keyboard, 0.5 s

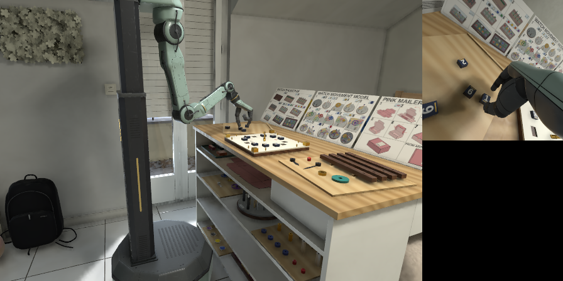R 212 313 1620, 0 100 0, 98 0 19, 22, tips 19 28 149, 20 84 150, 8 52 89, -14 49 79. Base. Camera 371, 0 25 97, 100 0 0

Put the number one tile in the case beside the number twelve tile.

> a1 f18 q2 x3 thumb 0 4 0 index 1 -2 0
